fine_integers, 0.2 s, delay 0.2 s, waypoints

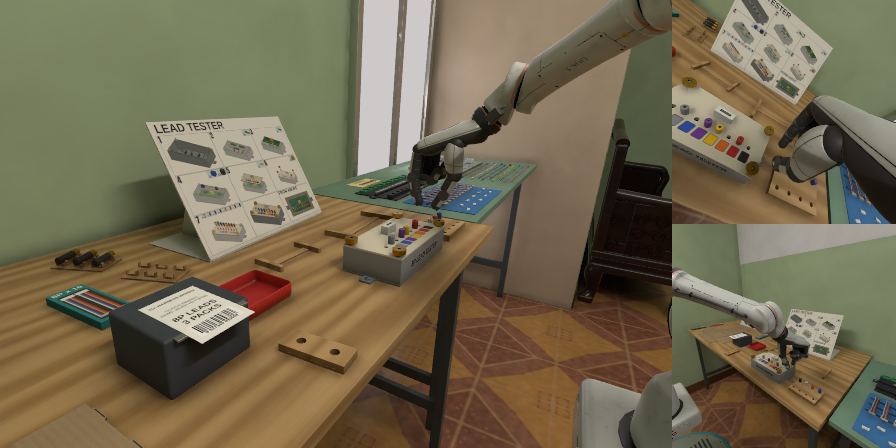R 520 -336 102, 10 4 -99, 99 -4 10, 6, tips 21 47 176, 22 87 178, 9 62 104, -14 56 92, -30 56 83. Base. Camera 255 513 317, 49 -82 -31, -85 -52 2
52006,-33613,10202,22338,21421,1496,638,2079,4668,17642,2193,8655,17834,879,6219,10379,-1378,5642,9155,-3011,5576,8349,0,0,0

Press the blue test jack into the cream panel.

51985,-43039,8777,22325,21365,1678,674,2115,4791,17574,2258,8550,17785,884,6206,10532,-1379,5665,9353,-2966,5584,8381,-39,2,-8
